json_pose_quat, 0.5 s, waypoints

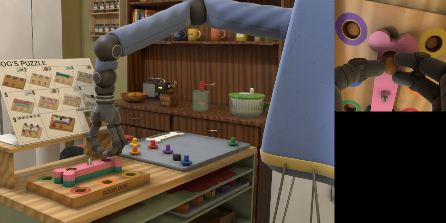R 730 130 971, 0 -1 -100, -100 -5 0, 10, tips 0 -19 158, 15 14 160, -15 14 160. Base. Camera -245 1116 1338, 58 -80 -15, -81 -59 1
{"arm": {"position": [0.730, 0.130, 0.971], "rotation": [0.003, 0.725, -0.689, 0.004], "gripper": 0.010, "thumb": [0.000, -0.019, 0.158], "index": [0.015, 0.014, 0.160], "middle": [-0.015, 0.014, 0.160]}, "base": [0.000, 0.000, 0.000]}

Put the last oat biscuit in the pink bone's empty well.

{"arm": {"position": [0.730, 0.130, 0.970], "rotation": [-0.001, 0.725, -0.689, 0.003], "gripper": 0.000, "thumb": [0.000, -0.015, 0.156], "index": [0.015, 0.010, 0.158], "middle": [-0.015, 0.011, 0.159]}}
